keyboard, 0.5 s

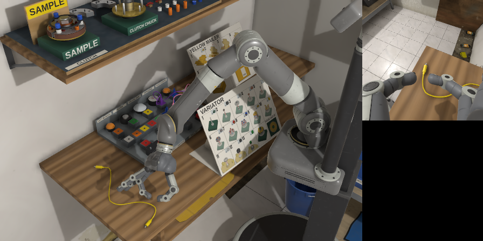R -109 1160 991, -22 72 -66, -94 2 33, 22, tips 0 -24 158, 30 124 157, 0 21 160, -30 124 157. Base. Camera 2116, -1 63 78, 100 1 0

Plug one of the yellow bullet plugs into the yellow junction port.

> d4 f30 s1 k7 e7 j11
